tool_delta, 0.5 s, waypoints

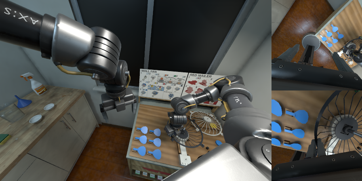R 252 657 308, 4 100 2, 94 -5 34, 7. L -67 335 245, 0 100 0, 93 0 37, 110. Base. Head -22 39. Camera 1638, 0 63 78, 100 0 0

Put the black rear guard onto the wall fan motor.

R500500503499500499493 L500500500 B500500500
